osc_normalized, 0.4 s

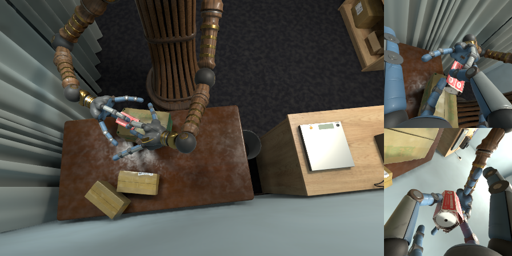R 667 -223 370, 52 84 -14, 12 9 99, 42, tips 0 -32 178, 115 0 177, 1 30 177, -116 0 177. L 718 -201 396, -39 -84 -38, -35 -24 90, 15, tips 0 17 179, 143 0 160, 0 -17 178, -146 0 157. Camera 995 40 1267, -28 3 -96, 10 99 0

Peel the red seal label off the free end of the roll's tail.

[0.000, 0.000, 0.000, 0.000, 0.000, 0.000, 0.72, 0.000, 0.000, 0.000, 0.000, 0.000, 0.000, -0.005, -0.003, 0.006, 0.000, 0.000, 0.000, -0.046, 0.010, 0.024, -0.221, -0.367, 0.055, 0.83, 0.000, 0.000, 0.000, 0.000, 0.000, 0.000, 0.002, -0.005, 0.006, 0.000, 0.000, 0.000]
